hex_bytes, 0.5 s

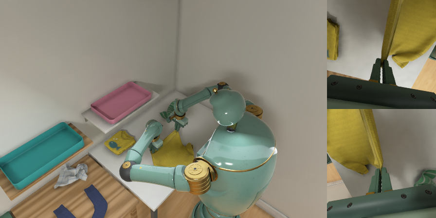R 101 1178 1111, -6 100 6, -75 -8 66, 4. L -52 1178 936, -6 100 6, 75 9 -66, 7. Base. Camera 2106, 1 67 74, 100 -1 0

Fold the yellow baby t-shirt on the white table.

80498B9F6800800800FC57F767A9F9800800800EE2800800800
